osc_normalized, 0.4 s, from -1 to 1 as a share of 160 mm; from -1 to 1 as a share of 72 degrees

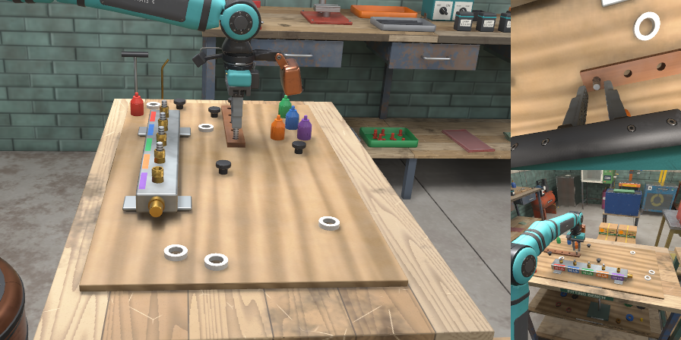R 817 26 68, 0 0 -100, -7 100 0, 26. Camera 788 -1309 525, 5 92 -40, 100 -4 5

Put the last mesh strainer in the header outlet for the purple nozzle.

[0.001, 0.000, -0.063, 0.000, 0.000, 0.000, 0.53]
